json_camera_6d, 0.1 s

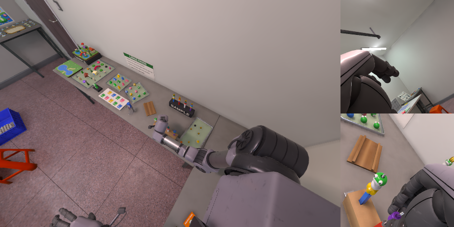R -73 82 931, 0 50 87, -2 -87 50, 7, tips 15 35 124, 21 56 126, 5 58 125, -12 43 56, -28 40 51. L -378 407 457, -77 14 63, 58 56 59, 96, tips 15 12 123, 26 -105 124, 5 -106 125, -16 -106 122, -40 -102 103. Base. Camera 983, 0 -50 -87
{"right": {"position": [-0.073, 0.082, 0.931], "rotation": [-1.000, 0.019, -0.012, -0.023, -0.865, 0.501], "gripper": 0.007, "thumb": [0.015, 0.035, 0.124], "index": [0.021, 0.056, 0.126], "middle": [0.005, 0.058, 0.125], "ring": [-0.012, 0.043, 0.056], "little": [-0.028, 0.040, 0.051]}, "left": {"position": [-0.378, 0.407, 0.457], "rotation": [0.268, -0.820, 0.507, 0.581, 0.557, 0.594], "gripper": 0.096, "thumb": [0.015, 0.012, 0.123], "index": [0.026, -0.105, 0.124], "middle": [0.005, -0.106, 0.125], "ring": [-0.016, -0.106, 0.122], "little": [-0.040, -0.102, 0.103]}, "base": [0.000, 0.000, 0.000]}

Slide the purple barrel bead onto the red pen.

{"right": {"position": [-0.073, 0.090, 0.946], "rotation": [-1.000, 0.019, -0.013, -0.023, -0.866, 0.500], "gripper": 0.000, "thumb": [0.017, 0.047, 0.121], "index": [0.020, 0.049, 0.123], "middle": [0.005, 0.054, 0.123], "ring": [-0.012, 0.043, 0.056], "little": [-0.027, 0.039, 0.051]}, "left": {"position": [-0.378, 0.407, 0.457], "rotation": [0.268, -0.820, 0.507, 0.581, 0.557, 0.594], "gripper": 0.096, "thumb": [0.015, 0.012, 0.123], "index": [0.026, -0.105, 0.124], "middle": [0.005, -0.106, 0.125], "ring": [-0.016, -0.106, 0.122], "little": [-0.040, -0.102, 0.103]}, "base": [0.000, 0.000, 0.000]}
